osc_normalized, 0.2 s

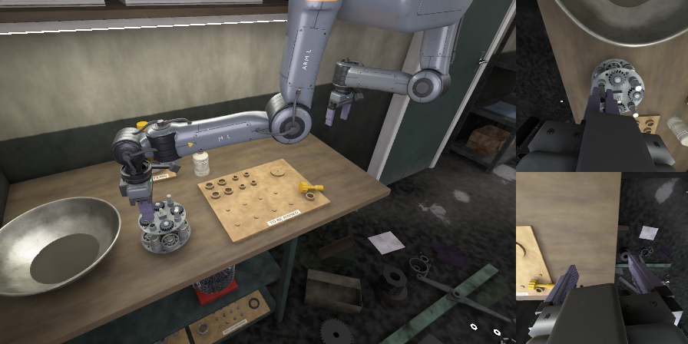R 274 -281 1001, 0 0 -100, 0 -100 0, 94. L 242 567 973, 0 0 -100, 91 -42 0, 12. Base. Camera -345 695 1519, 60 -53 -60, -63 -77 4

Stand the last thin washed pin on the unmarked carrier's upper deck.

[0.000, 0.000, 0.000, 0.000, 0.000, 0.000, -1.00, -0.007, 0.001, -0.042, 0.000, 0.000, 0.000, 1.00, 0.000, 0.000, 0.000]
